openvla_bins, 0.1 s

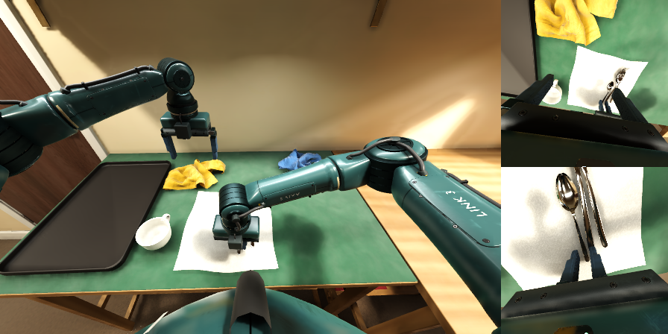R -34 222 496, 0 73 69, 100 4 -3, 20. L -164 -37 504, -2 77 64, 100 1 1, 110. Base. Head 0 40. Camera 1310, 0 -77 -64

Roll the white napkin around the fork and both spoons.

128 128 128 128 128 128 46 128 128 128 128 128 128 255 128 128 128 128 128
